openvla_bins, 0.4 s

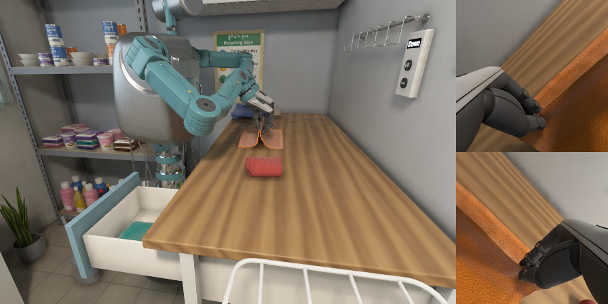R 139 -88 942, 1 93 36, 99 5 -16, 0, tips 14 37 125, 22 49 125, 6 49 125. L 178 -160 1128, 2 93 35, -97 -7 23, 0, tips 15 -36 125, 21 -51 126, 5 -51 125. Base. Camera 1163, -2 -93 -36

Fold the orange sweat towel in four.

126 93 115 128 128 128 0 128 128 128 128 128 128 128 128 128 126 93 115 128 128 128 0 128 128 128 128 128 128 128 128 128 128 128 128
